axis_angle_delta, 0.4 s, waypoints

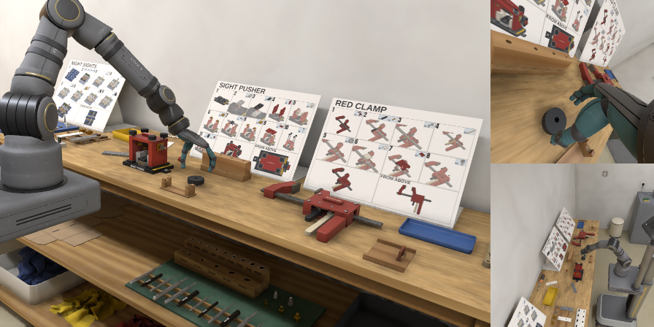R 454 -167 56, 0 0 -100, 50 -86 0, 67, tips 13 -1 104, 20 79 105, 5 79 105. Base. Camera -444 -924 422, 80 53 -28, 57 -82 7

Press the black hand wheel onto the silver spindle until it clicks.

position: -0.1 0.2 -3.7; gripper: 6.7; thumb: 0.0 0.0 0.0; index: 0.0 0.0 0.0; middle: 0.0 0.0 0.0
